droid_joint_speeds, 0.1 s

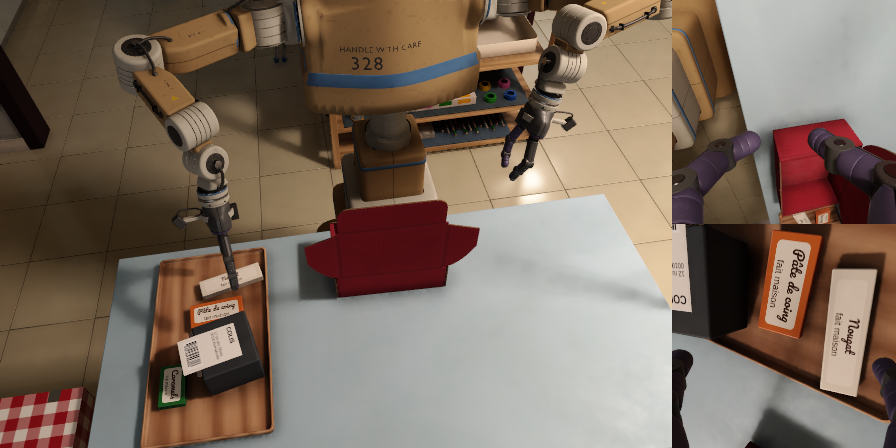R joints 107 62 -113 104 -63 -10 -64, 460 -416 114, 37 -1 -93, -90 -24 -36, 126, tips 0 -75 146, 0 73 147. L joints 114 53 -104 133 -62 5 -10, 346 207 177, 19 -34 -92, 98 0 20, 34, tips 0 25 146, 0 -25 147. Torso joints 490. Base. Camera 1187 -204 1054, -65 2 -76, 11 99 -7

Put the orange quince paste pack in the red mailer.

[-0.05, -0.02, 0.11, -0.18, -0.06, 0.08, 0.61, 0.00, 0.000, 0.000, 0.000, 0.000, 0.000, 0.000, 0.00, 0.00, 0.00, 0.00, 0.00, 0.00, 0.00, 0.73, 0.000, 0.000, 0.000, 0.000, 0.000, 0.000, 0.000, 0.000, 0.000, 0.00]
